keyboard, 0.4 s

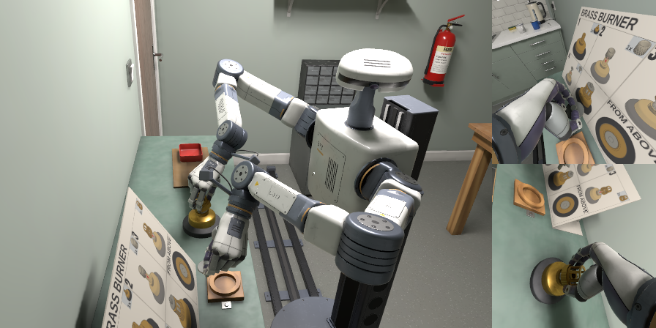R -99 681 969, -20 98 8, -52 -3 -85, 41, tips 14 15 124, 24 71 126, 6 71 126, -10 43 56, -22 41 51. L -61 634 651, -44 90 -2, -4 0 100, 3, tips 18 -33 106, 18 -58 108, 6 -45 63, -10 -43 56, -22 -42 51. Base. Camera 772, 2 49 87, 100 -5 0

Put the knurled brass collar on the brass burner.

R> d3 f2 s3 i5 j12 x15 L> x3
